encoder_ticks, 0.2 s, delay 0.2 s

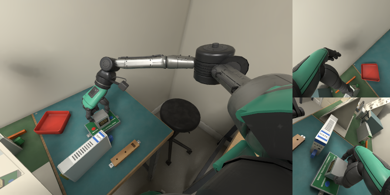R joints 82 37 -93 85 115 -61 -64, 467 -55 81, -2 -1 -100, -19 98 -1, 32, tips 13 14 124, 14 77 125, 7 45 63, -10 43 56, -22 42 50. L joints 76 36 -43 98 50 -101 40, 561 172 334, 0 0 -100, -100 0 0, 96, tips 15 12 123, 21 -106 124, 4 -106 125, -13 -107 122, -28 -104 102. Torso joints 318. Base. Camera 95 -43 526, 59 -38 -71, -52 -85 3
2978,2474,994,3016,3360,1356,1321,32,13,14,124,14,77,125,7,45,63,-10,43,56,-22,42,50,2910,2460,1557,3161,2612,903,2500,96,15,12,123,21,-106,124,4,-106,125,-13,-107,122,-28,-104,102,318,0,0,2048

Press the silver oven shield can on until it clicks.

2979,2478,997,3021,3361,1354,1324,17,15,35,120,17,56,121,7,45,63,-10,44,55,-22,42,50,2909,2460,1557,3163,2612,902,2501,96,15,12,123,21,-106,124,4,-106,125,-13,-107,122,-28,-104,102,319,0,0,2048
